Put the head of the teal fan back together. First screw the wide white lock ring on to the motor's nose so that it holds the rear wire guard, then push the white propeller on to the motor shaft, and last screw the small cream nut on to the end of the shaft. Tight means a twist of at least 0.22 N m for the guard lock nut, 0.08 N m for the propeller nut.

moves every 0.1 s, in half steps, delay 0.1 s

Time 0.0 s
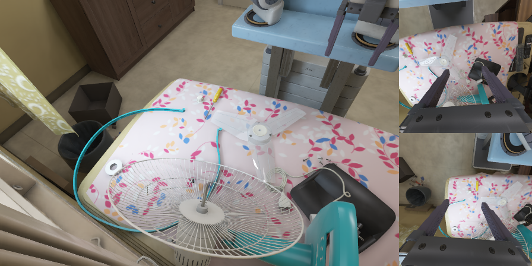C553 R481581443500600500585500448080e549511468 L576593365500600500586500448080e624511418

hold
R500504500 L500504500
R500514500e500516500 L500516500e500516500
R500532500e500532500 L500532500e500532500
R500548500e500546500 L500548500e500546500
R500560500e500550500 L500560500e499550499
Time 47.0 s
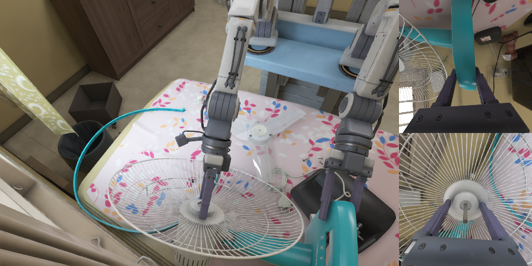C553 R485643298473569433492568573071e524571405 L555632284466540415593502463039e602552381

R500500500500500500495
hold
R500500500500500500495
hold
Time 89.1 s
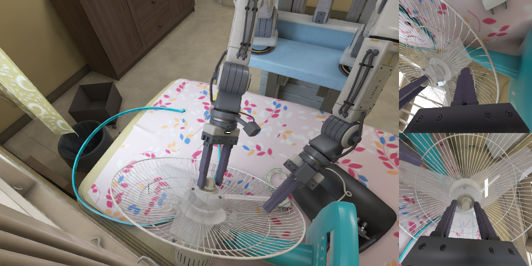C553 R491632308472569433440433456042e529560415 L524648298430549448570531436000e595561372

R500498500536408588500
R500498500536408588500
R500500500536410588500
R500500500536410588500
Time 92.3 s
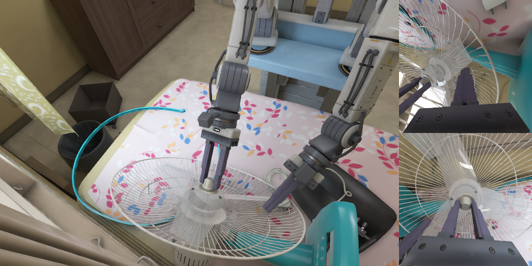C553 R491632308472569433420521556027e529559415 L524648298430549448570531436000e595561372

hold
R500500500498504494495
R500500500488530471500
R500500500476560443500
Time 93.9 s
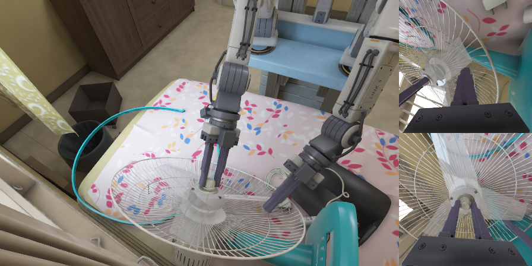C553 R491632308472569434592540503026e529560415 L524648298430549448570531436000e595561372

R501498499464590412500
R501498499464590412500
R501498499464590412500
R500500500464590412500
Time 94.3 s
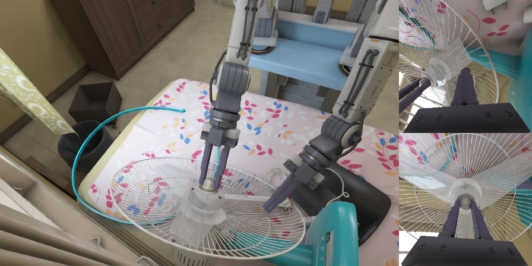C553 R491632308472570434585486449026e529560415 L524648298430549448570531436000e595561372

R500500500463590413500
R500500500463592413500
R500498500464592412500
R500498500464592412500
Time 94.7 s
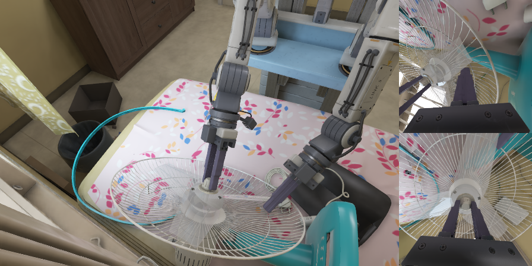C553 R491632308472569434528440425026e529560415 L525648298430549448570531436000e595561372

R500500500464590412500
R500500500463590413500
R500500500463590413500
R500498500465590413500
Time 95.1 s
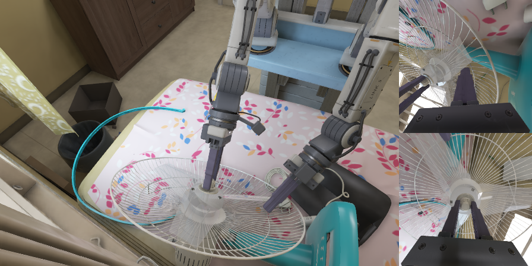C553 R491632308472569433455429445026e529560415 L525648298430549448570531436000e595561372

R500498500464592412500
R500500500467586417500
R500500500477562441500
hold
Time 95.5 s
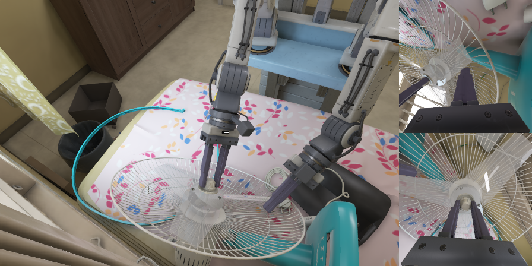C553 R491632308472569433409459495026e529560415 L525648298430549448570531436000e595561372

hold
hold
hold
R500500500500500500516
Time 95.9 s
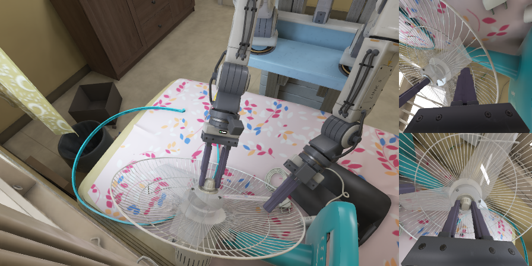C553 R491632308472569434406466504026e529560415 L525648298430549448570531436000e595561372

hold
hold
hold
R503500500501494504500
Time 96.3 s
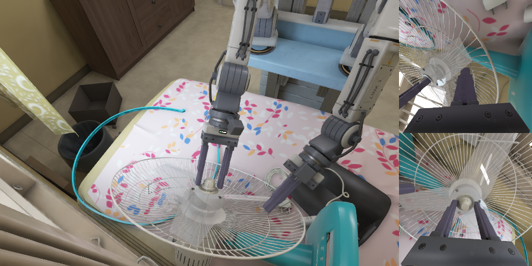C553 R490632308472569434406466504042e529560415 L524648298430549448570531436000e594561372

R501500501511470528500
R500500500524440557500
R500500500531420577500
R500500500533412585500
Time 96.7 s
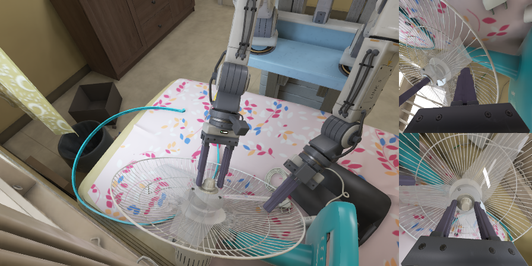C553 R491632308473569433416449481042e529560415 L524648298430549448570531436000e595561372

R500500500535410587500
R500498500536408588500
R500498500536410588500
R500500500536410588500
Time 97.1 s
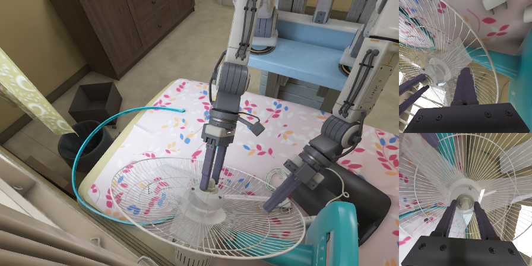C553 R491632308473569433473428436042e529560415 L524648298430549448570531436000e595561372

R500500500536410588500
R500500500537408587500
R500500500537408587500
R500500500537410587500
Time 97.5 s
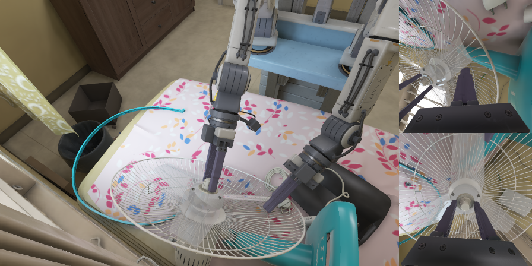C553 R491632308472569434546449428042e529560415 L524648298430549448570531436000e595561372

R500500500535410587500
R500500500535408587500
R500500500536408588500
R500498500536408588500
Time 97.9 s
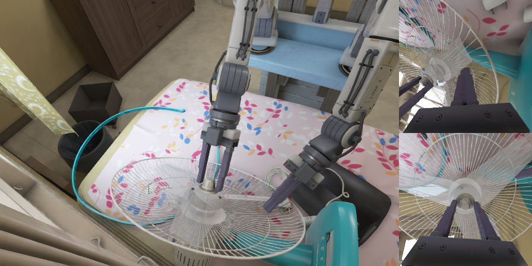C553 R491632308473569433592500462042e529560415 L524648298430549448570531436000e595561372

R500498500536410588500
R500498500535410587500
R500500500535410587500
R500500500533414583500
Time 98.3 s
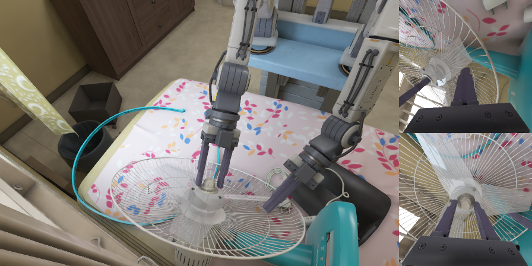C553 R491632308472569433584551518042e529560415 L524648298430549448570531436000e595561372

R499500501523440559500
R500500500514468531500
hold
R500498500501498501495
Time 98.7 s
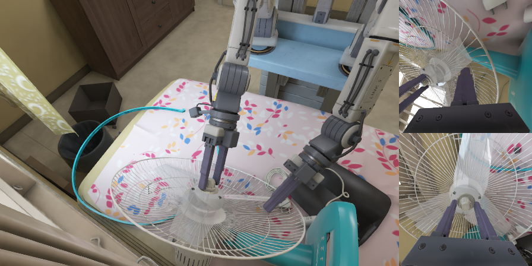C553 R491632308472569433553569550042e529560415 L524648298430549448570531436000e595561372

hold
R500500500500500500495
R500500500
R500500500500500500495
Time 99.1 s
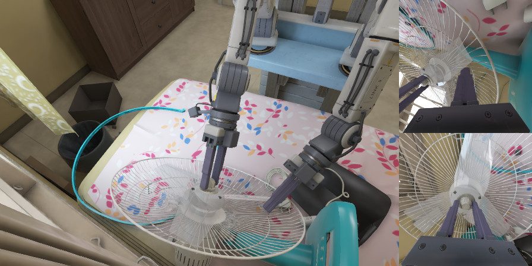C553 R491632308472569434553569550032e529560415 L524648298430549448570531436000e595561372

hold
R500500500500500500495
hold
R500498500497504497500
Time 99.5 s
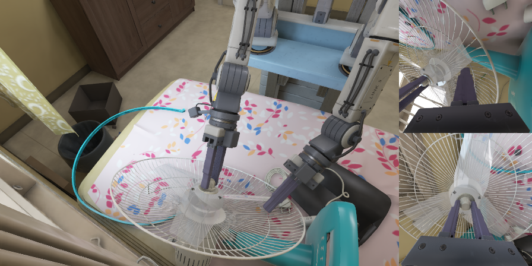C553 R491632308472570434553569550026e529560415 L525648298430549448570531436000e595561372

R500498500489530472500
R500498500478558445495
R500498500469578426500
R500498500465586419500
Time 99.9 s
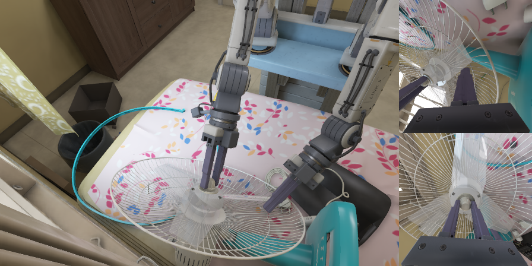C553 R491632308472569434574560531026e529560415 L524648298430549448570531436000e595561372

R500500500465588416500
R500500500464588414500
R500500500464588414500
R500500500465588416500
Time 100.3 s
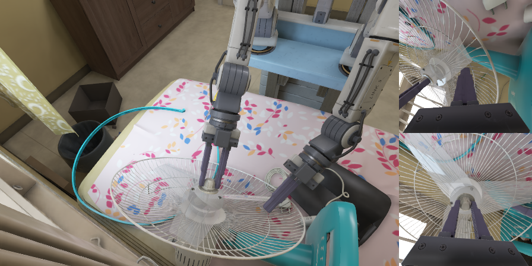C553 R491632308472569433596516476026e529560415 L524648298430549448570531436000e595561372

R500500500467586415500
R500500500465586413500
R500500500464588414500
R500500500465588416500
